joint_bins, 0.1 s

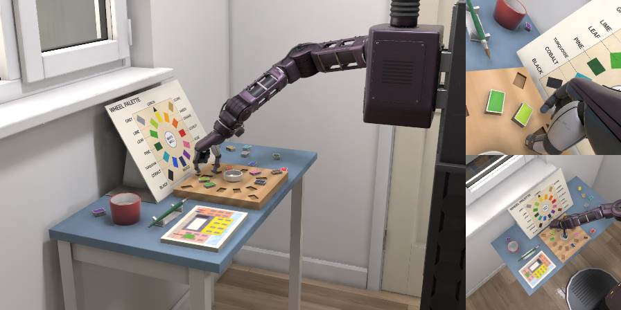R joints 80 26 -112 81 53 -33 51, 579 -34 57, 0 0 -100, 87 49 0, 22, tips 13 16 104, 13 63 105, 5 36 62, -8 33 56, -18 33 50. Torso joints 629. Base. Camera -98 1393 623, 36 -88 -31, -92 -38 -1

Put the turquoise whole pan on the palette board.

128 139 128 131 126 128 131 63 128 128 128 128 128 128 128 128 128 128 128 128 128 128 128 128 128 128 128
